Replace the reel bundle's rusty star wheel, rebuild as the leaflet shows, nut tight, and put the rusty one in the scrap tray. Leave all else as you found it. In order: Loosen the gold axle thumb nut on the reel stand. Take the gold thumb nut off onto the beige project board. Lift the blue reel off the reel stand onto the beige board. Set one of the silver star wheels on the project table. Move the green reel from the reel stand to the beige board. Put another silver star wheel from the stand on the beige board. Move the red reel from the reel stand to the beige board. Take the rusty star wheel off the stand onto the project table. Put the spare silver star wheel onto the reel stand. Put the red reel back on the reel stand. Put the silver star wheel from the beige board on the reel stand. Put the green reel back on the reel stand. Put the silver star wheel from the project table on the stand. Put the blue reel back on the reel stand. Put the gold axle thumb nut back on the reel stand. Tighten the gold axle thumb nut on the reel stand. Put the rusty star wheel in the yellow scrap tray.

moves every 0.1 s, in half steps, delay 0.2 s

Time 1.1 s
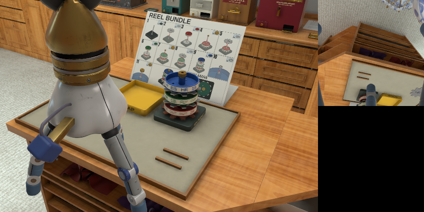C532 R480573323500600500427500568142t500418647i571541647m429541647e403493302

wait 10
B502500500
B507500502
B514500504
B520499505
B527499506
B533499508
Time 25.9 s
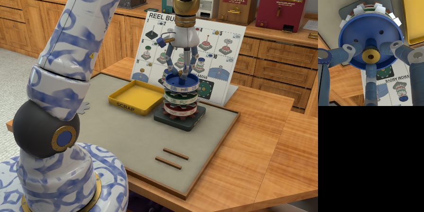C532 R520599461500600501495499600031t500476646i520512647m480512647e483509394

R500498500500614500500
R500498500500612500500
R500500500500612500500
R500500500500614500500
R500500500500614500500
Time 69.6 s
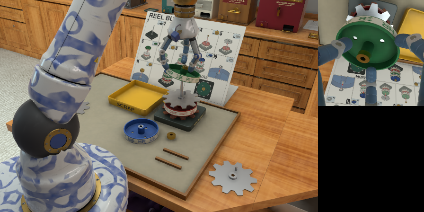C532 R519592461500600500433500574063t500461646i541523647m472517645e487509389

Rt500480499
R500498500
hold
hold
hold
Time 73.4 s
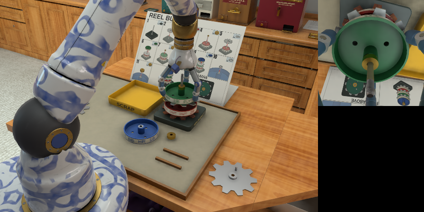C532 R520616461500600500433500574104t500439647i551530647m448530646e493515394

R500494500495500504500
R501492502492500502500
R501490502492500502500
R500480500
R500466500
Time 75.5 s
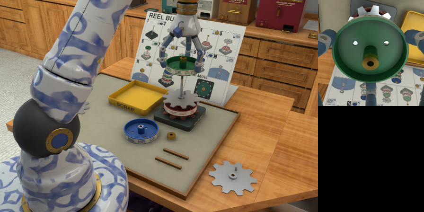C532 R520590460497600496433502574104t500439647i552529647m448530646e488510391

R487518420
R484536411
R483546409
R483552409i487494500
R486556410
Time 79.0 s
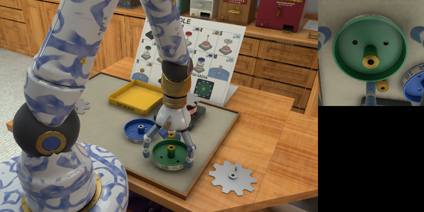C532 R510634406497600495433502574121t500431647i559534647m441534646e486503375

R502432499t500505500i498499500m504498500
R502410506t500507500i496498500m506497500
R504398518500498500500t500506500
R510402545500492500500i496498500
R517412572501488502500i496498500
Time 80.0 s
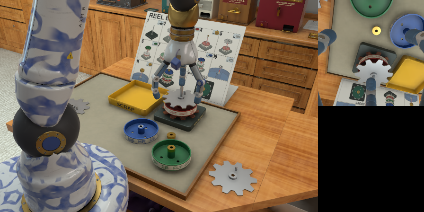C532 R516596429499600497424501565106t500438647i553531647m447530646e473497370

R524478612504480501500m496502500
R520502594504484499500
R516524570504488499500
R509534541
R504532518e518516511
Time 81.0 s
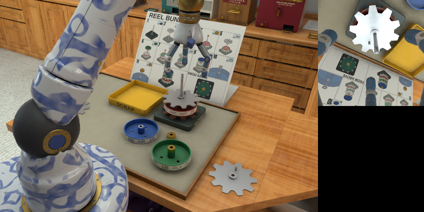C532 R522596459499600500414499551105t500439647i553530647m447530647e491510388

R500516500
R500536500
R500566500500498500500
R500586500
R500582500
R499566498
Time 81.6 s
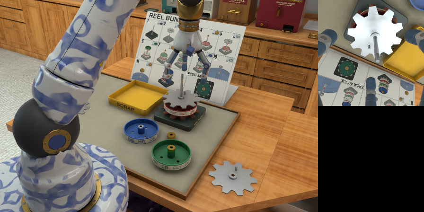C532 R522604459499600500414499551105t500439647i553530647m447530647e492512390

R499542498
R500524500t500505500i498499500m502499500
R500512500t500507500i496498500m504498500
hold
Rt500503500i496498500m504498500
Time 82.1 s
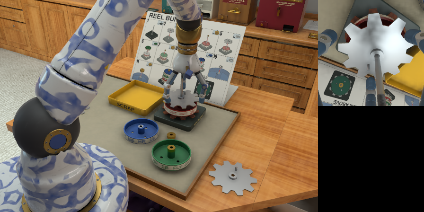C532 R522619459499600500414499550105t500440647i553530647m447530647e496517394

R500500500i496498500m504498500
Ri496498500m504498500
Rt500501500i496498500m501500500
Rt500502500i496498500
Rt500503500i495498500
Rt500503500i495498500
Rt500504500i495498500
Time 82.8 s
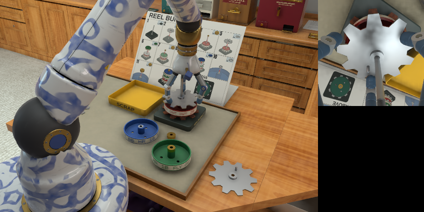C532 R522620459499600501414499550092t500447647i547527647m452528647e496517394

R500500500t500504500i495498500
Rt500505500i495498500
Rt500505500i499500500
Rt500505500
Rt500505500
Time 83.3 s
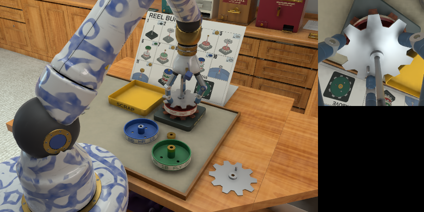C532 R522620459499600500414499550087t500453647i545525647m451528646e496517394

Rt500505500
Rt500505500
Rt500505500
Rt500502500
Rt500503499i494497500m506497500
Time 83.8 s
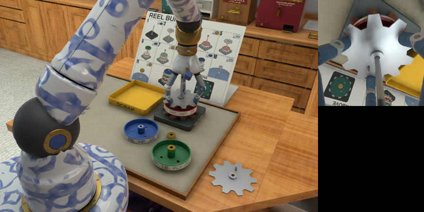C532 R522620459499600500414499550082t500460647i545526646m452528646e496517394

Rt500506498i489494499m511494499
Rt500507498i488494499m512493499
Rt500506499i487494499m511494500
Rt500506499i486493499m512495500
Rt500507498i485492498m513495499
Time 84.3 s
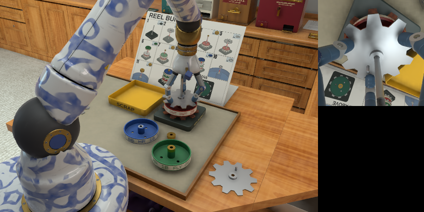C532 R522620459499600501414499550077t500464646i545525647m454524646e496517394

Ri484492498m514494499
Rt500507498
R500500500
R500494500
R500478500
R500460500
R500440500
R500426500
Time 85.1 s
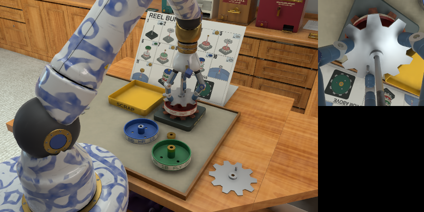C532 R522617460499600501414499550076t500464646i545525647m454524647e496516393

R502418499
R502424499
R500440500
R500456500
R500478500
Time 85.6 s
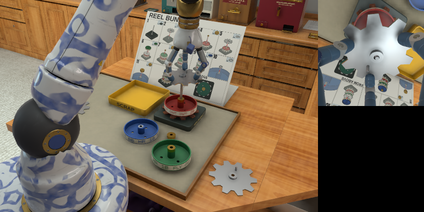C532 R522598459500600501414499550076t500464646i545525647m454524647e491511389

R500492500
hold
hold
R498488501
R494478500
R477472499500498500500
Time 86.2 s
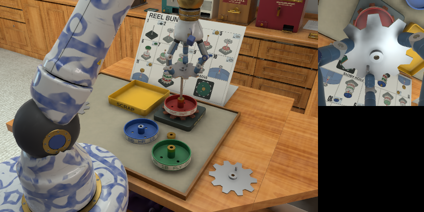C532 R522594459500600501413499550076t500464646i545525647m454524647e490510388

R455474498500494500500
R427494496500492500500
R404518495501490502500
R393540495501488502500
R393550495500486500500
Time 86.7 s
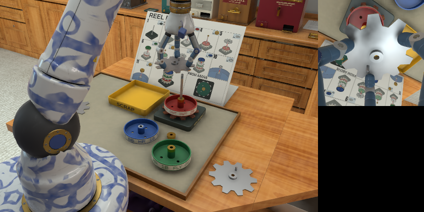C532 R513589459500600501412500547076t500464646i545525647m454524647e484506385

R395556494501486502500
R396558496501488502500
R398560495501488502500
R398562495501488502500
R404570495501488502500
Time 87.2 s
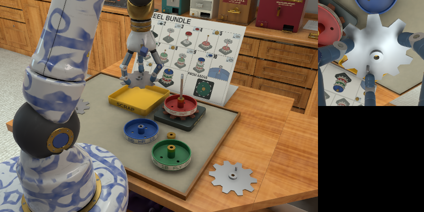C532 R485603458499600501407499537076t500464646i545525647m454524647e476503386

R415578496501490502500
R436588496501492502500
R457592497
R479576499
R493554498
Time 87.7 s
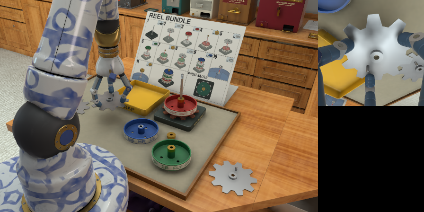C532 R462623456499600501404498528076t500464646i545525647m454524647e473507396

R499534498
R502520499
Rt500500499i489495499m509497499
Rt500487501i499500500m501502500
R500496500t500478501i506504500m495505500
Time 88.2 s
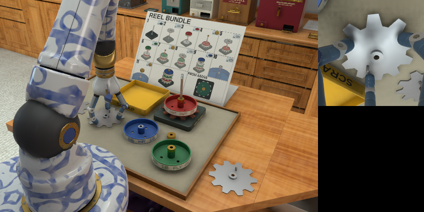C532 R459637456498600501404498527076t500464646i545525647m454524647e474513405

R500494500500498500500t500479501i507506500m495507500
R500494500i507506500m494506500
R500494500i503503500m497503500
Rm499500500
R500498500
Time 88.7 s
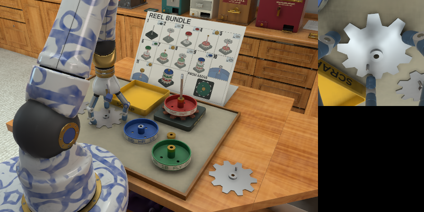C532 R459636456498600501404498526100t500442647i550529647m450529647e474512404

hold
hold
R500490500
R502478499t500497500i502501500m498501500
R504456499500502500500t500491500i507504500m493504500
R511438501500504500500t500486500i512506500m488507500
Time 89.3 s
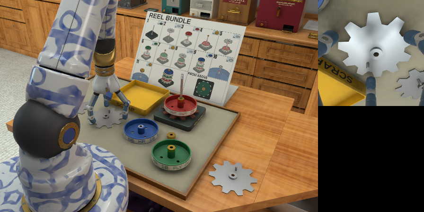C532 R459635456498600501404498526102t500441647i551530647m449530647e474512404

R534424500501508502500t500485500i513507500m487507500
R564420496502514506500
R589428495501520508500
R601442495501524508500
R609454494502526508500t500501500
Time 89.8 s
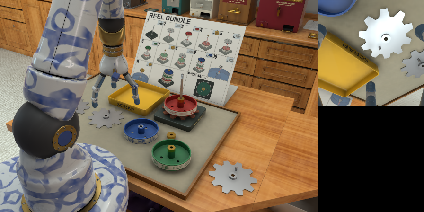C532 R468617456496600503406495534135t500424647i565538647m434537647e474505392

R614460495505528509500t500501500
R616462494505528509500
R616464494504528507500
R613466493504528507500
R611466493504526507500
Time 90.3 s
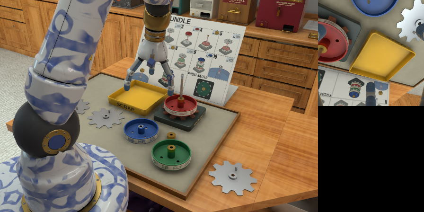C532 R497605455489599508418486555136t500424647i566538647m434538647e482503382

R599470495504524507500
R583474496506520504500
R558482496505516503500
R539488498503510501500
R519494500
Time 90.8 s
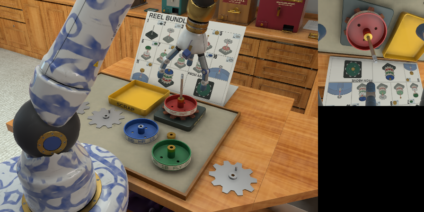C532 R523597454485598515432479571136t500424647i566538647m434538647e491507380

R506498500
hold
hold
R500516500
R498534501
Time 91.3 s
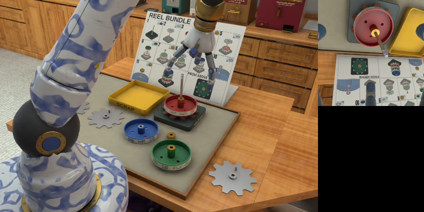C532 R526596454485598516435478572136t500424647i566538647m434538647e493508380

R500560500
R500584500
R500596500
R500598500
R500580500
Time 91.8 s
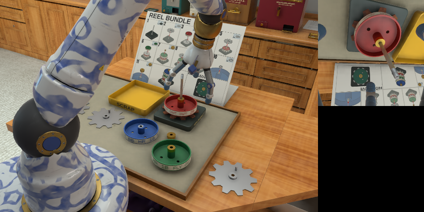C532 R526611454485598516434478572136t500424647i566538647m434538647e497511382

R500560500
R497536499
R499522498
hold
R500502500
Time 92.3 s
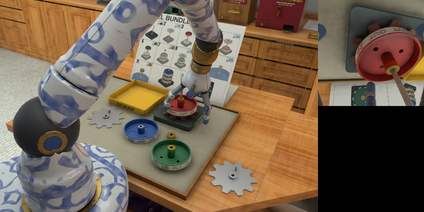C532 R526627454485598516435478572136t500424647i566538647m434538647e503518386

hold
R500500500
Rt500503500i498499500m502500500
Rt500508500i493496500m507497500
R500502500t500512500i490494500m510495500
Ri491495500m509495500
Rt500507500i501501500m498501500
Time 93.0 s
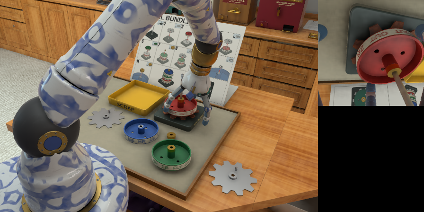C532 R526628454486598516435478573130t500427647i564537647m436537647e503519387

R500500500499500498500t500504500i502502500
R500498500t500494501i495498501m505498501
R499498503t500497501i488494501m512493501
R497498503t500503501i482490501m518490501
Rt500509501i481490501m518490501
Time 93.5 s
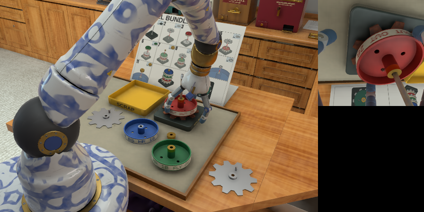C532 R526629454486598516434479573121t500437647i561535647m438536647e503519387

R499498503
hold
R500498500
hold
R500498500
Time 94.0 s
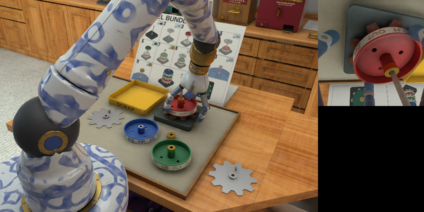C532 R526628455486598516434479573111t500442648i559530647m440530647e503519388

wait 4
R500496500
R500494500
R500490500
R502484499
R501472497
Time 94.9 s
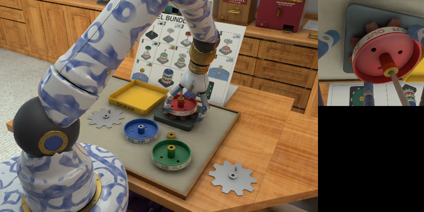C532 R525628455486598516434479573111t500442648i559529647m440529647e503518388

R501460497
R501442497
R502428499
R500420500
R501418497
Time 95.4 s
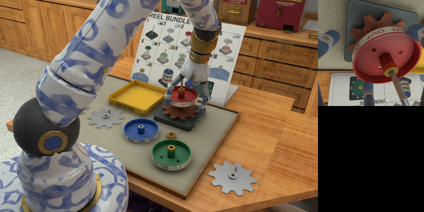C532 R525618455487598516434479572110t500442648i559529647m440529647e500515385

R501420497
R502426499
R502442499
R501458497
R500476500
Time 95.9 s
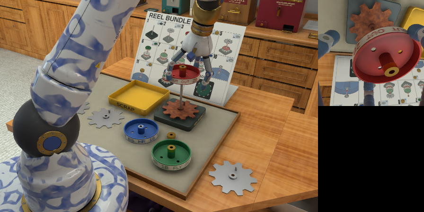C532 R525598455487598516434479573110t500442648i559529647m440529647e493509381

hold
hold
hold
hold
hold
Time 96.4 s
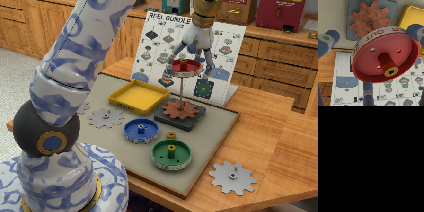C532 R525594455486598516434479573110t500442648i559528647m440528647e492508380

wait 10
R498488501
R494478502500502500500
R478474511500506500500
R459478522500508500500
R437492533500512500500
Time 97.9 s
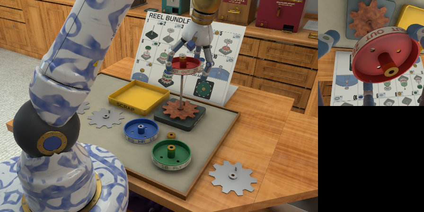C532 R525591455487598516435479573110t500442648i559528647m440528647e491507380

R421508542500514500500
R414520547500516500500
R410528548500516500500
R410530548503516501500e483500525
R410530548503516501500e483504526
